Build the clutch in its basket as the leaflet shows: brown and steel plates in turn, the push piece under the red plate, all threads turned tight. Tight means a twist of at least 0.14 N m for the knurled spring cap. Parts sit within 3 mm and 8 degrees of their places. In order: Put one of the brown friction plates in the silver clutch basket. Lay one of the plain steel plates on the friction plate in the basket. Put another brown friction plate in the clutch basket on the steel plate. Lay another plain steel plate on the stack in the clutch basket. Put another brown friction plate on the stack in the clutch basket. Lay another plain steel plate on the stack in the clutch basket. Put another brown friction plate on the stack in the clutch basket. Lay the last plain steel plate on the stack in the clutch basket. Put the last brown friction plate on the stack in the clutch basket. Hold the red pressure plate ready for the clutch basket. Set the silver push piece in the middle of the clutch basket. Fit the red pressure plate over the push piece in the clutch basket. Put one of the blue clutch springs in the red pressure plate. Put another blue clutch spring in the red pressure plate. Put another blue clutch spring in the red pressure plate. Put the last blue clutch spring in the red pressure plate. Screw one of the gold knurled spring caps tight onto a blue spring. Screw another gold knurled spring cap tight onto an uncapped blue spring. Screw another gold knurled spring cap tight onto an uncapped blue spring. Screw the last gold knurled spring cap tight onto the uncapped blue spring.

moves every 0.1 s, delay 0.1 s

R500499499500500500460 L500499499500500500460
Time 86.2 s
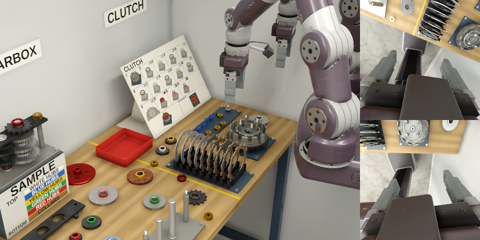C529 R588665645501600500535500594094e618561603 L540664582500600500535500594094e571567536

R497506499500504500460 L500499499500500500460
R491516501500509500460 L501500499500500500460
R487523502500514500476 L501500499500500500460
R486525502500517500500
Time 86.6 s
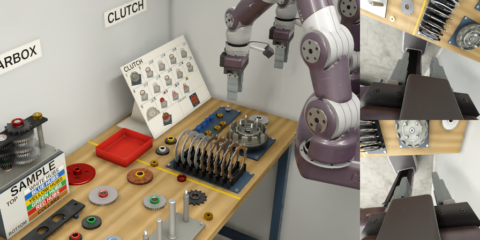C529 R586669646501600500543500590034e615562606 L540664582500600499535500594031e571567536

R487524502501518500500
R488521501501518501500
R489519501501519501500
R490519501500519501500
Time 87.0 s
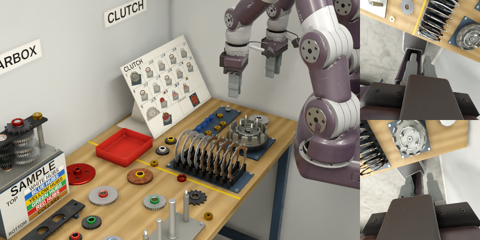C529 R580679647501600500565499576030e607565614 L540664582500600499535500594016e571567536

R490519501500519500500
R490519501500518500500
R490519501501518501500
R490519501501518501500
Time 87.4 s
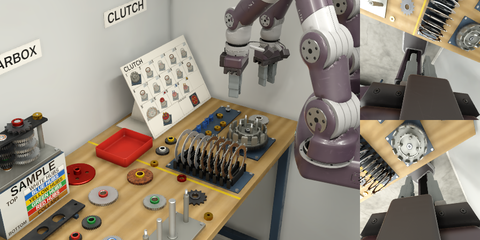C529 R576688648501600499583499556030e600570621 L540664582500600499535500594016e571567536

R490520501500519500500
R489520501500518500500
R489523501501518501500
R488526502501518501500
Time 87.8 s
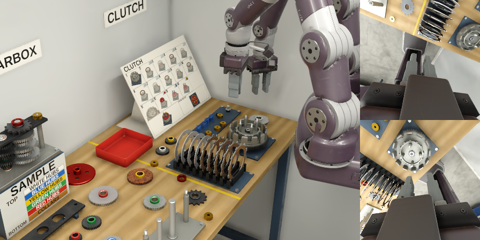C529 R571697649502600499595499532030e592576627 L540664582500600499535500594016e571567536

R488528502501515501500
R490528501500509500500
R493520500500504500500
R497509499
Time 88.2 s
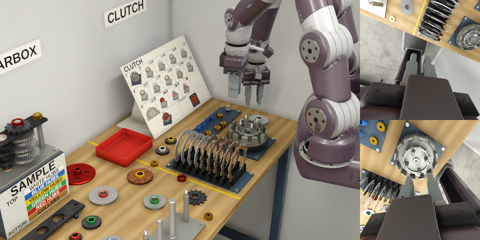C529 R566709650502600499599498513030e584585632 L540664582500600499535500594016e571567536

R500501499501500501500 L501499498
hold
R501498498
hold
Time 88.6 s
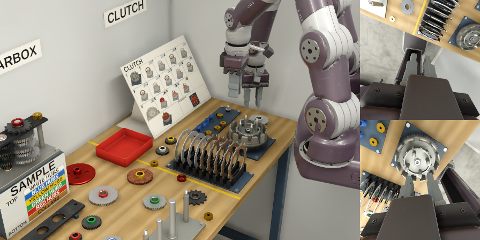C529 R566710650501600500599499513030e582587633 L540664582500600499535500594016e571567536

hold
L501499498
L501498497
hold
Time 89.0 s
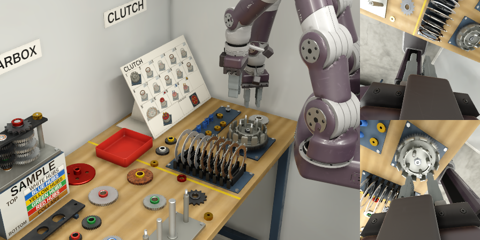C529 R566710650501600500599499513030e582587633 L540664582500600499535500594016e571567536

L501499498
hold
B500499500
B497492500
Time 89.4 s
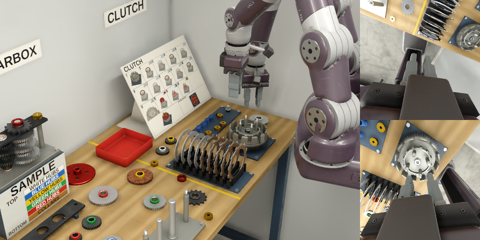C529 R566710650501600500599499513030e582587633 L540664582500600499535500594016e571566536

B493479500
B489464500
B486453500
B484446500
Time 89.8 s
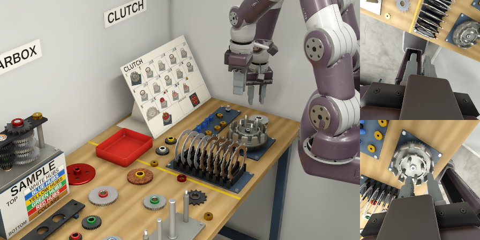C529 R572709657501600501599498513030e587587640 L546664589501600500535500594016e576566542

B483443500
B483444500
B485451500
B488461500
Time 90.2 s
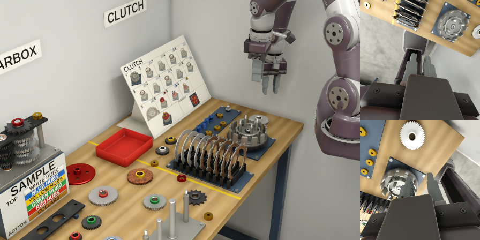C529 R588710679501600500599499513030e602587659 L562664611500600499535501594016e591566562

B492474500
B496488500
hold
hold
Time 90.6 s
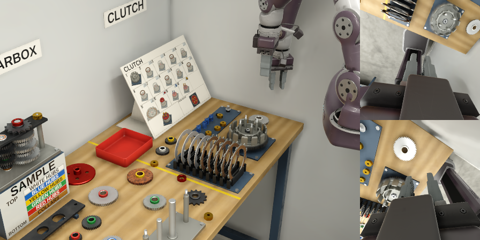C529 R594710686501600500599499513030e609587669 L568664618500600499535501594016e598566571

hold
hold
hold
hold
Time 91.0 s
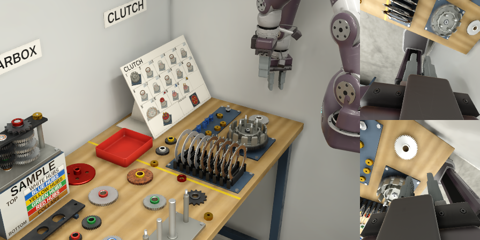C529 R593710685501600500599499513030e609587669 L567664617501600499535500594016e598566571

R501499499
hold
hold
hold
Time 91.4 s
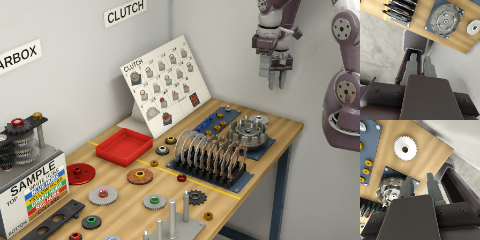C529 R593710686501600500599499513030e610587669 L567664618500600499535500594016e598566571

L500500499
L493501499500501502500
L479505498500503506500
L463509496501505511500
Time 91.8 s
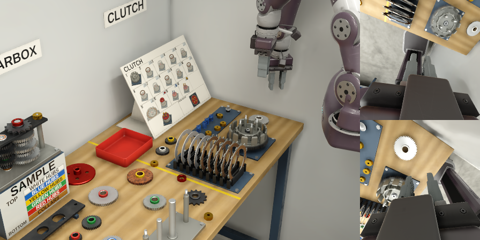C529 R593710686501600500599499513030e610587669 L565665618498600499536501593016e598567572

L447512494501508515500
L434513493501512519500
L424515492500516521500
L421516491500521522500
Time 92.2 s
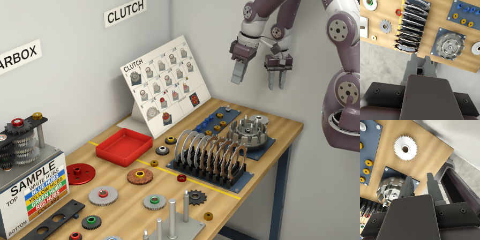C529 R593710686501600500599499513030e610587669 L541670616477597502547509587016e591570574

L421518491500525522500
L428521491501530520500
L438526491501534517500
L455531490502537512500
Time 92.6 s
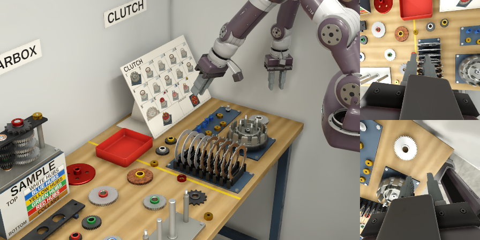C529 R593710686501600500599499513030e610587669 L509679613454588516572526564016e577578575

L472536487502539507500
L491540483503540502500
L511543478505540496500
L530542472506538492500
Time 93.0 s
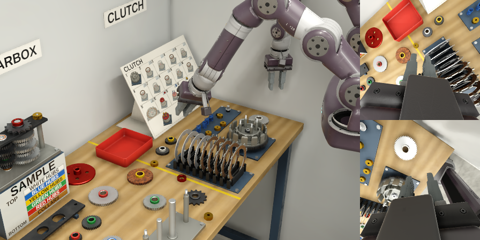C529 R593710686501600500599499513030e610587669 L500696607465584542594530518016e560589569

L544539466507536488500
L553534463507533486500
L554526462507528485500
L553518463507524484500
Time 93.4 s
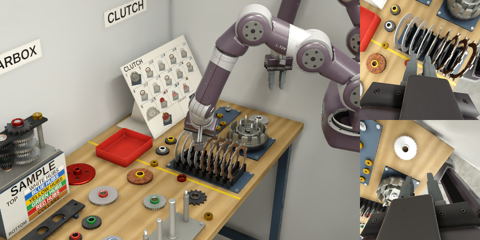C529 R593710686501600500599499513030e610587669 L518712594504581558595515472016e547602557

L547512466506520485500
L539507472505515488500
L528504480504511491500
L517501489502506495500
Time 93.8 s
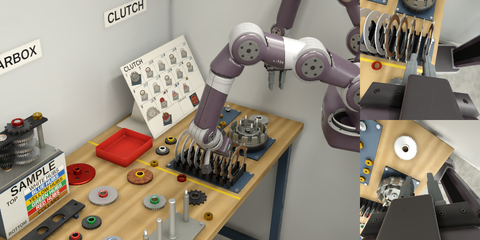C529 R593710686501600500599499513030e610587669 L535716581534572560586501449016e542610546

L507500495
L502499499500501499500
L501499500
hold
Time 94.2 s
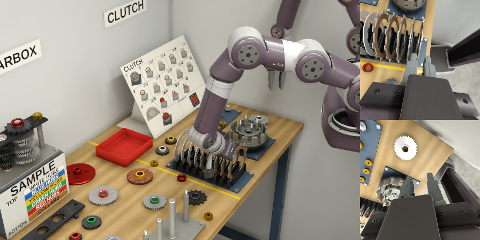C529 R593710686501600500599499513030e610587669 L538717579539570560584499446016e541612544

hold
hold
L502499500
L502499501
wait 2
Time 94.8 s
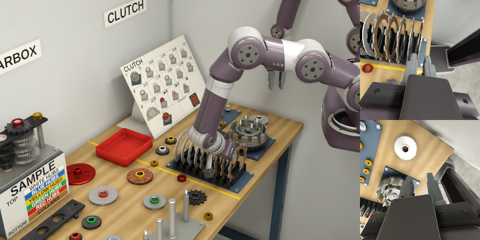C529 R593710686501600500599499513030e610587669 L538717579539570559584499446016e541612545

L501500500500500501500
L503505504
L506510508500500502500
L507512511
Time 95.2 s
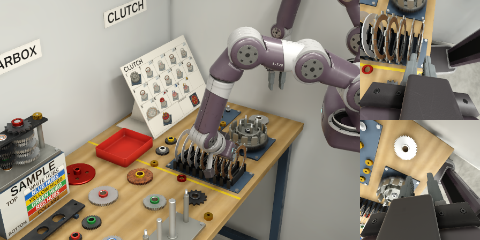C529 R593710686501600500599499513030e610587669 L539718581538571559584500446016e541613545

L507512511500499502500
L507512510
L506510508
L504505504
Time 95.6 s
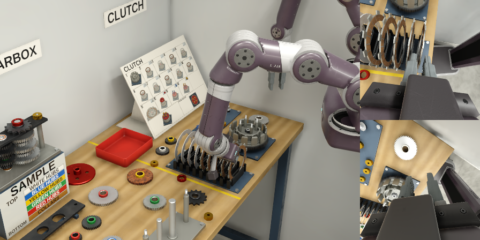C529 R593710686501600500599499513030e610587669 L541724585537571560585501447016e541616549

hold
hold
L501499499500500500484
hold
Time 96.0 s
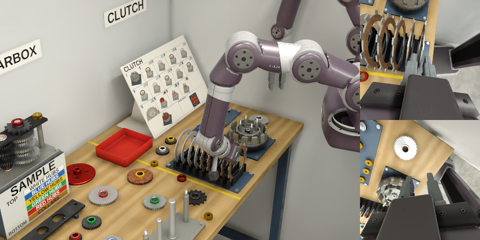C529 R593710686501600500599499513030e610587669 L542725586536572560585502447016e540617550

hold
hold
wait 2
L501489500
L502477501
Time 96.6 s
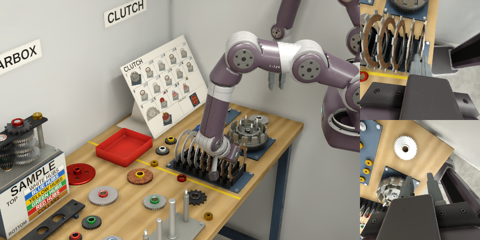C529 R593710686501600500599499513030e610587669 L542724586536572560585501447003e540617550

L503466503
L504460505
L506454509
L509452514
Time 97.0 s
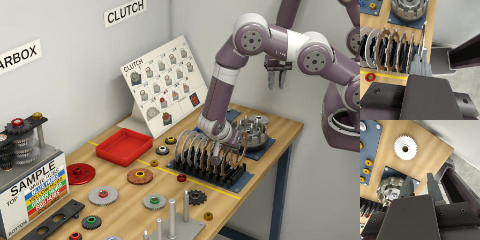C529 R593710686501600500599499513030e610587669 L543710587536572559585502447003e545606550

L512455522501501502500
L514461527503500506500
L516472529505499511500
L516483528507499514500
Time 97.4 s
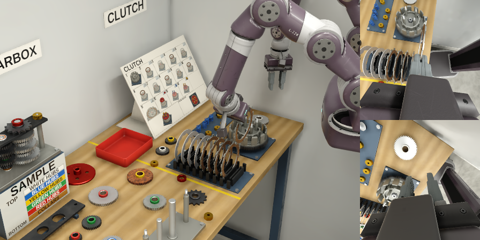C529 R593710686501600500599499513030e610587669 L547693597531573561585508447003e556589555

L515491525508499516500
L514497522508499517500
L512501520508498518500
L512503519508498518500
